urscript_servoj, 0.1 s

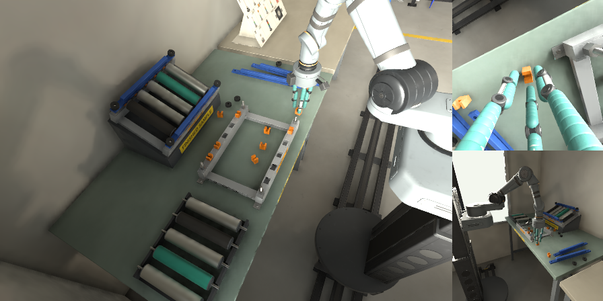R joints -3 41 47 116 -5 20 -61, 479 -199 44, 0 0 -100, -30 95 0, 32. Torso joints 865. Base. Camera 329 596 799, 35 -49 -80, -88 -47 -10
servoj([-0.0533, 0.7229, 0.8223, 2.0253, -0.0920, 0.3427, -1.0564])
rq_move(191)
set_torso([0.865])
set_base([0.000, 0.000, 0.0000])

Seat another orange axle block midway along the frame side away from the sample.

servoj([-0.0538, 0.7268, 0.8605, 2.0137, -0.0737, 0.3114, -1.0462])
rq_move(202)
